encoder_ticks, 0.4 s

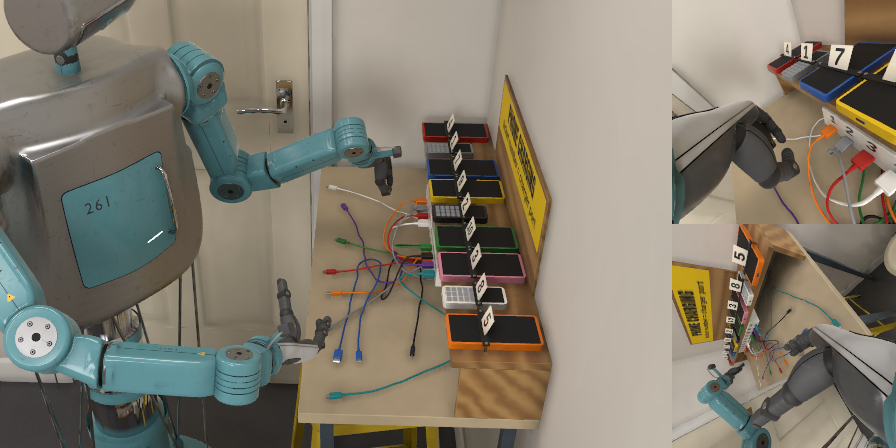R joints 55 7 -64 57 -60 63 -124, 432 125 201, -59 78 21, 35 48 -80, 96, tips 15 -12 123, 21 106 124, 4 106 125. L joints -8 17 45 117 -15 -99 84, 222 621 113, 26 17 -95, 54 -84 0, 5, tips 18 -33 106, 18 -61 108, 6 -44 74. Torso joints 415. Base. Camera 1168 -619 1072, -55 62 -56, 74 67 0
2670,2133,1319,2695,1370,2760,638,96,15,-12,123,21,106,124,4,106,125,1954,2240,2555,3380,1881,925,3003,5,18,-33,106,18,-61,108,6,-44,74,415,0,0,2048

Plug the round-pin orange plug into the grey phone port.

2670,2133,1319,2696,1370,2760,638,96,15,-12,123,21,106,124,4,106,125,1941,2236,2556,3393,1893,935,2991,5,18,-32,106,18,-62,108,6,-44,74,415,0,0,2048
